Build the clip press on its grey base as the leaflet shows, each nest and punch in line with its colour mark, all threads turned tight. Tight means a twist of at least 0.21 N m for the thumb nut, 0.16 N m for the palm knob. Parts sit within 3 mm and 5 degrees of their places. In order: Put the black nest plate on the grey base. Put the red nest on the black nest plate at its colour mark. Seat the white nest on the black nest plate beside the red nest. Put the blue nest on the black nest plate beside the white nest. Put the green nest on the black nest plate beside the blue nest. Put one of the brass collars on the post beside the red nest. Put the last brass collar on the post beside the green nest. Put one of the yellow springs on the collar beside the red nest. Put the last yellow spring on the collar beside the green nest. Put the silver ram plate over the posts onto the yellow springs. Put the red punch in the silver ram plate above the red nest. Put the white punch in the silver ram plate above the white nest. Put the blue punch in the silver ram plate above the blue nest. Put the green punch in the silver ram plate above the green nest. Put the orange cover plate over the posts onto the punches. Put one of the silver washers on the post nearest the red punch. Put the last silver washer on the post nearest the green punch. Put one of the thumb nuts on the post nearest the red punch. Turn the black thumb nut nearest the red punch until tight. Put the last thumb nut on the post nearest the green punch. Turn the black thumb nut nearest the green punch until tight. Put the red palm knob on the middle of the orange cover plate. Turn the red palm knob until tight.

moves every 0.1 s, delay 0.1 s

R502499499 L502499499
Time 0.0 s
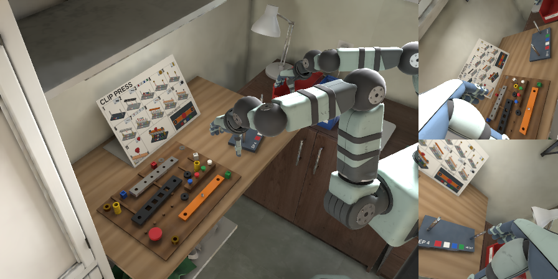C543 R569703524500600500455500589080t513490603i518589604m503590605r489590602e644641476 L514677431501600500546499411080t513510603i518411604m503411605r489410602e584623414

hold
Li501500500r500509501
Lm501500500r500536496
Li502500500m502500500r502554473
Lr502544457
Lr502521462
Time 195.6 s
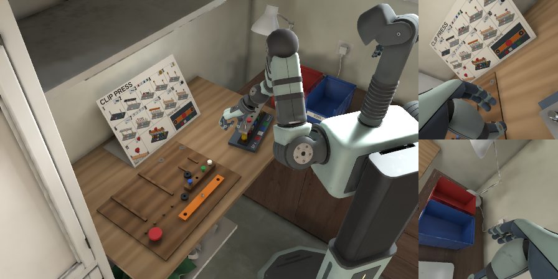C543 R670698565500600500471500596080t513490603i518589604m503590605r489590602e723661499 L518743514502600498599498487027t513481604i520441606m505440605r491467555e548634481

L467517460501487500500
L469518462501487501500
L472519467501489501500
L480521475501492500500
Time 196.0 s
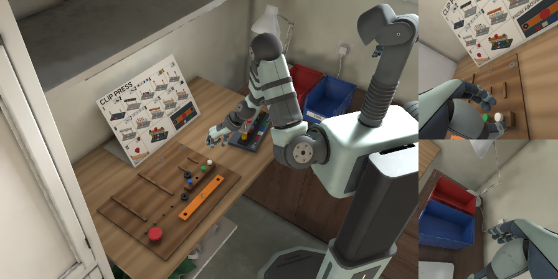C543 R670698565500600500471500596080t513490603i518589604m503590605r489590602e723661499 L506751499502600500600498505027t513481604i520441606m505440605r491467555e538638482

L487522484500495500500
L494518493
L498513497
L500506498
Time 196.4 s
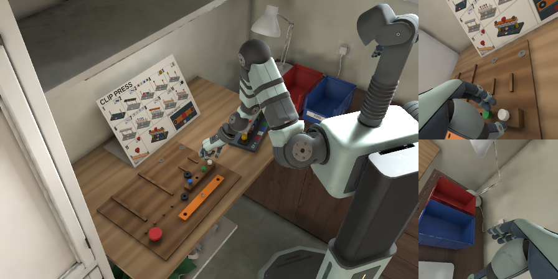C543 R670698565500600500471500596080t513490603i518589604m503590605r489590602e723661499 L502758495502600500600498509027t513481604i520441606m505440605r491467555e533643486

hold
L500500499
hold
hold
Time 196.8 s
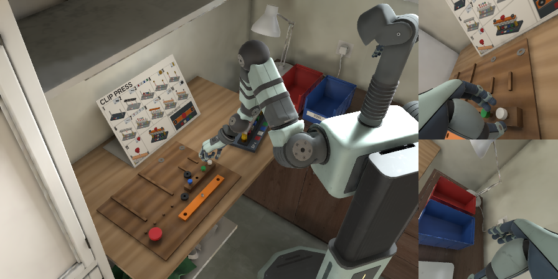C543 R670698565500600500471500596080t513490603i518589604m503590605r489590602e723661498 L502759495501600500600499509027t513481604i520441606m505440605r491467555e533645487

L498501499500499500500
L497503499
L496505498500499501500
L497505499
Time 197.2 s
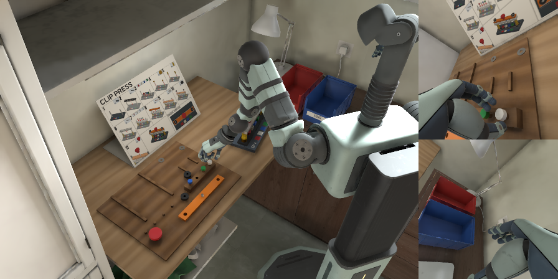C543 R670698565500600500471500596080t513490603i518589604m503590605r489590602e723661499 L501760495501600500599499510027t513481604i520441606m505440605r491467555e533646487

L499505499
L500505499
L500506499
L499506499
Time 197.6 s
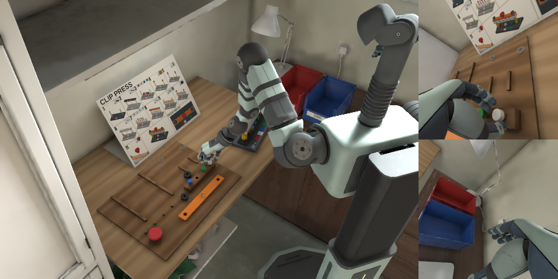C543 R670698565500600500471500596080t513490603i518589604m503590605r489590602e723661499 L501762495500600500599500511027t513481604i520441606m505440605r491467555e532648489

L499505499
hold
L500501499
Li500502500m500501500
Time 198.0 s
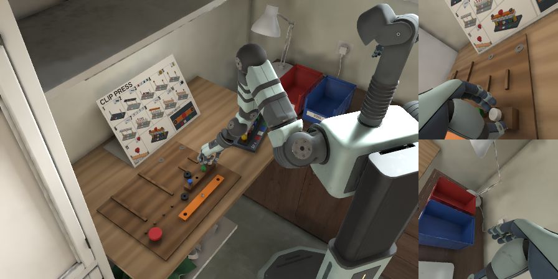C543 R670698565500600500471500596080t513490603i518589604m503590605r489590602e723661499 L501764495501600500599500511027t513481604i520441606m505440605r491467555e532650491

Lt500497500i500506500m500504500
Lt500496500i500507500m500505500
Lt500496500i500507500m500505500
Lt500496500i500507499m500505500
Lt500496500i500507499m500505500
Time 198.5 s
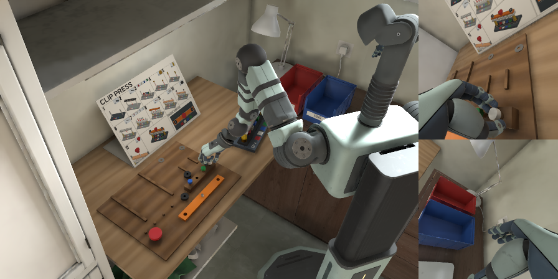C543 R670698565500600500471500596080t513490603i518589604m503590605r489590602e723661499 L501764495500600500599500511017t513477604i520449606m505446605r491467555e532650491

Lt500496500i500506500m500505500
Lt500501500i499500500m500505500
Lt500496499i499502499m500502499
L500500498t500490497i498505498m500504498r500499498
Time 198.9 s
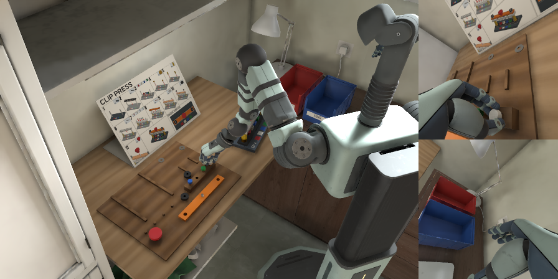C543 R670698565500600500471500596080t513490603i518589604m503590605r489590602e723661499 L501764495500600500599500511012t513476605i521452606m505450606r491467555e532650491

Lt501488496i499506497m500504497r500500497
Lt501488497i499507498m500505498
Lr500500498
Lm500506498r500500498
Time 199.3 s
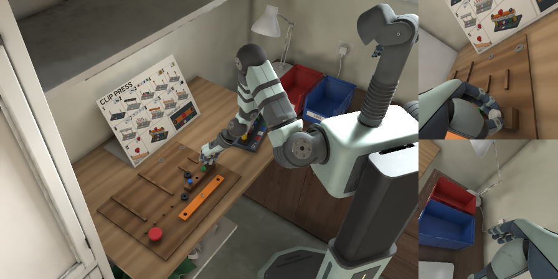C543 R670698565500600500471500596080t513490603i518589604m503590605r489590602e723661499 L501764495500600500599500511010t513474604i520452605m505449605r491466553e532650491

Lm500506497r500500498
Lr500500498
L500498499
L500495499r500499498
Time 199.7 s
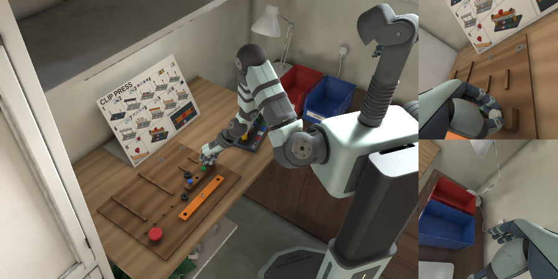C543 R670698565500600500471500596080t513490603i518589604m503590605r489590602e723661498 L501764495500600500599500511010t513474604i520452606m505450605r491466550e532650491

L500490499
L500484499
L501477500r500499498
L502470502500501500500
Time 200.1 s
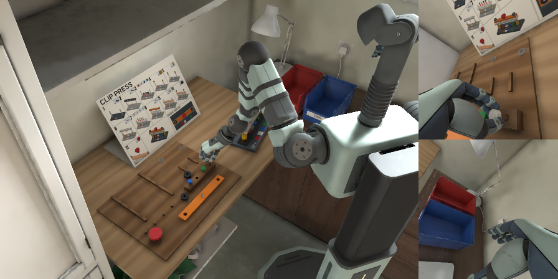C543 R670698565500600500471500596080t513490603i518589604m503590605r489590602e723661498 L501758495501600500599499511010t513474604i520453606m505450605r491465548e533644486

L507466508500503500500e512474477
L513466514500505500500
L520469523500507500500
L526473531500509500500
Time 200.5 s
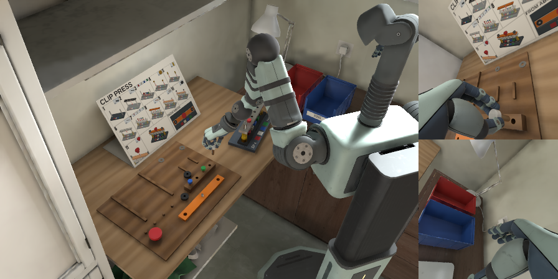C543 R670698565500600500471500596080t513490603i518589604m503590605r489590602e723661499 L505746500501600500600499506010t513474604i520453606m505450605r491464547e538636479

L530475537500511500500
L531478537500512500500
L533478539500512500500
L533478539501512500500
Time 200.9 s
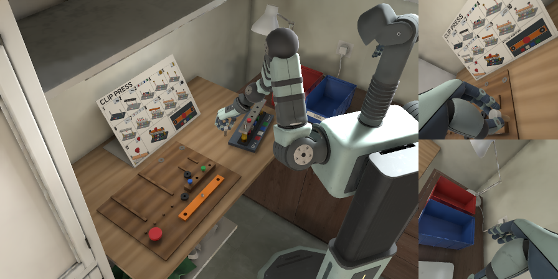C543 R670698565500600500471500596080t513490603i518589604m503590605r489590602e723661499 L518736515500600500599500489010t513474604i520453606m505450605r491464547e549630476

L533478539501512500500
L532478539500512500500r500499500
L532479539500512499500
L532480538500512499500
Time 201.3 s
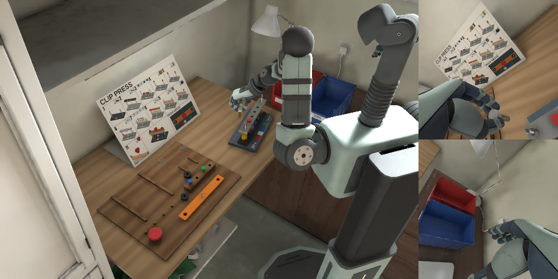C543 R670698565500600500471500596080t513490603i518589604m503590605r489590602e723661499 L532726532500600500596500473010t513474604i520453606m505450605r491464547e560629476

L528486533500511500500
L523494527500509500500m500505498e508508511
L517505520501507500500e497510515
L510514513501504500500e494512517
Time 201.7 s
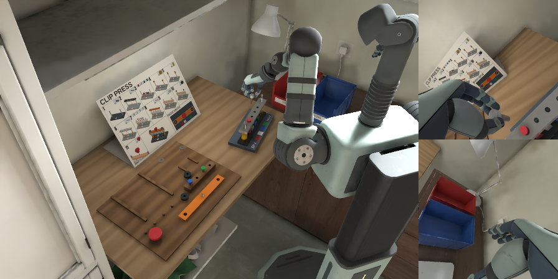C543 R670698565500600500471500596080t513490603i518589604m503590605r489590602e723661499 L543722546500600500591500459010t513474604i520453606m505450605r491464547e566631479

L504524506e497513518
L501530501501501499500
L500529499
L500524498
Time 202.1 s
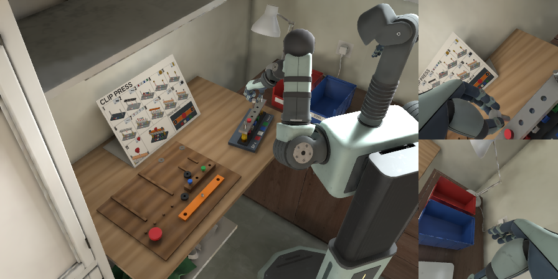C543 R670698565500600500471500596080t513490603i518589604m503590605r489590602e723661499 L545732549501600500590500456010t513474604i520453606m506450605r491464547e564636486

L499518498
L499512498
L499506499
hold
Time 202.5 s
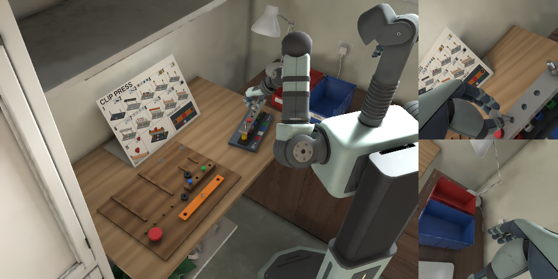C543 R670698565500600500471500596080t513490603i518589604m503590605r489590602e723661498 L545739549501600501590500456010t513474604i520453606m506450605r491464547e564640490

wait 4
L499499498
hold
L499499498
hold
hold
L499500499499500500500
L498502500496500500500
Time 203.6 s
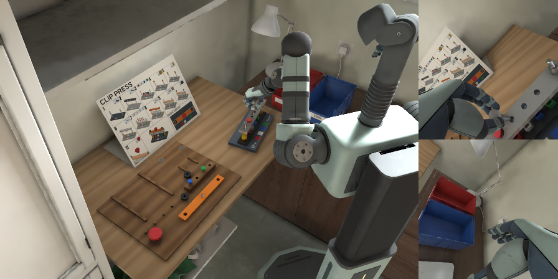C543 R670698565500600500471500596080t513490603i518589604m503590605r489590602e723661499 L545740548501600501590500456010t513474604i520453606m506450605r491464547e564640491

L498504501495500500500
L499503501497500500500
L499503499
L499504498
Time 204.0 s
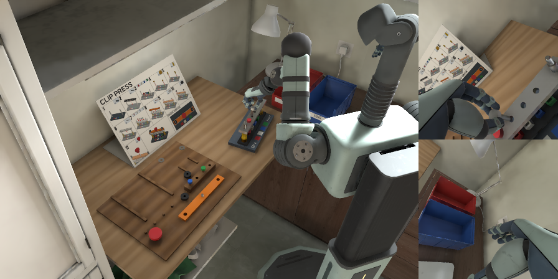C543 R670698565500600500471500596080t513490603i518589604m503590605r489590602e723661499 L545741549501600495590497456010t513474604i520453606m506450605r491464547e564642492

L499505498
L500505499
L500506499t502489497i498507497
L499499498t502487496m499506498
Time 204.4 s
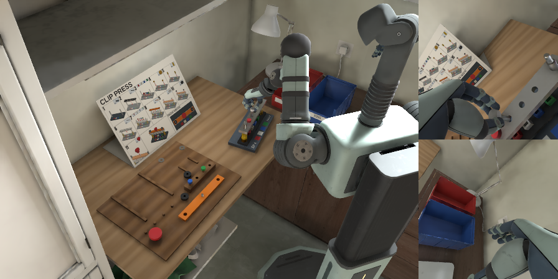C543 R670698565500600500471500596080t513490603i518589604m503590605r489590602e723661498 L545742549500600496590498456010t513474604i520453606m506450605r491464547e564643493

L499498498t502486496i498507497m499506498
hold
hold
hold
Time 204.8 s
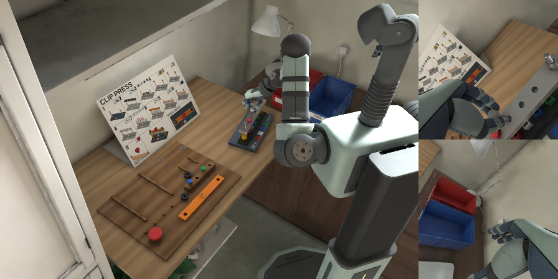C543 R670698565500600500471500596080t513490603i518589604m503590605r489590602e723661499 L545742549501600495590497456009t514474604i520453605m505450605r491464547e564643493

hold
L500499499
L501499499
L502499499
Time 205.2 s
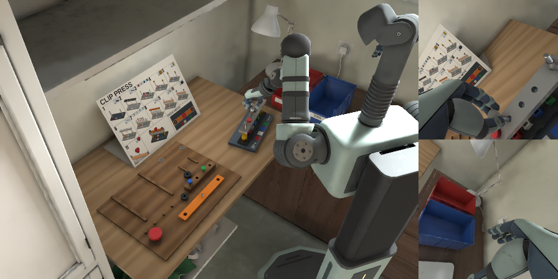C543 R670698565500600500471500596080t513490603i518589604m503590605r489590602e723661498 L545742549501600495590497456009t514474604i520453605m505450605r491464547e564643493

L501499500500500501500
L499500500t500486495m500507497
L498500499
L498500498
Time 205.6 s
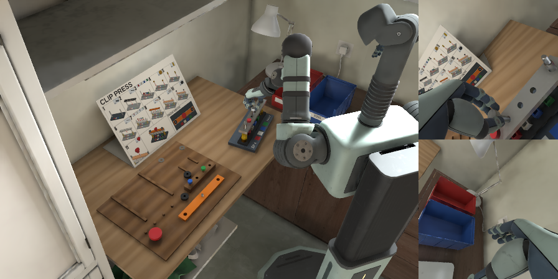C543 R670698565500600500471500596080t513490603i518589604m503590605r489590602e723661498 L545742549500600495590498456009t514474604i520453605m505450605r491464547e565643493

L498500497t500486495i499508497
L499500497
hold
L501499498t499488496i498505498m500507497
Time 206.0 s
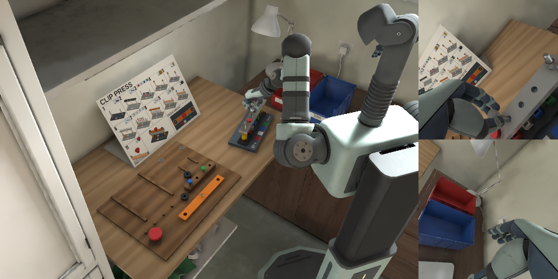C543 R670698565500600500471500596080t513490603i518589604m503590605r489590602e723661499 L545743549500600495590498456009t514473604i521454605m505450606r491464547e565643493

L501500499t499491498i498504499m500506498
hold
L499502499m500506497
L499505499t501490497i499504498
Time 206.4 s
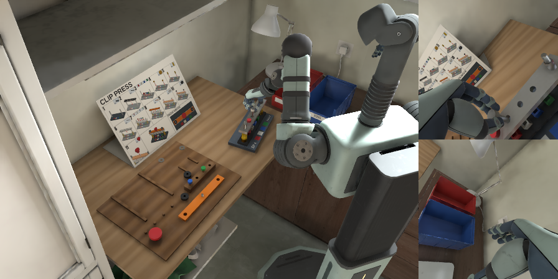C543 R670698565500600500471500596080t513490603i518589604m503590605r489590602e723661499 L545743549500600495590498456009t512474604i520454605m505449606r491464547e565643493

L499507499t501489497
L499508498t501488496i499505498m500507497
L499508498t501486495m500508496
L499506499t501491497i499505499m500505499e494505505
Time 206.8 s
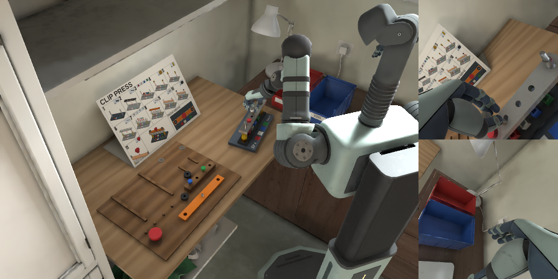C543 R670698565500600500471500596080t513490603i518589604m503590605r489590602e723661499 L545745549500600495590498456000t513465602i519457604m505455603r491464547e565645495

L500505498e491506505
L500504498t500506503i501499501m501497503r500503508e493505504
Lt500503503i501501501m501500502
Lt500501502m501502502
